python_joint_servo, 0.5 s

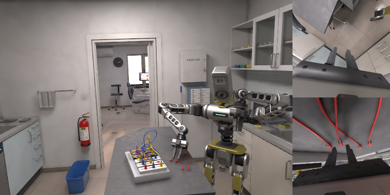R joints 101 48 -123 123 -142 55 88, 481 -165 36, 63 11 -77, -16 99 0, 29. L joints 137 51 -108 108 112 -92 -61, 417 221 289, 24 0 -97, -88 42 -22, 29. Torso joints 473. Base. Camera 1657 598 679, -75 -65 -15, -65 76 -4
right.servo_j([1.768, 0.840, -2.144, 2.146, -2.477, 0.968, 1.533])
right.gripper.move(0.029)
left.servo_j([2.391, 0.894, -1.881, 1.882, 1.950, -1.604, -1.066])
left.gripper.move(0.029)
torso.move(0.473)
base.move(0.000, 0.000, 0.000)

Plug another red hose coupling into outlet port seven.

right.servo_j([1.702, 0.828, -2.144, 2.117, -2.546, 0.957, 1.562])
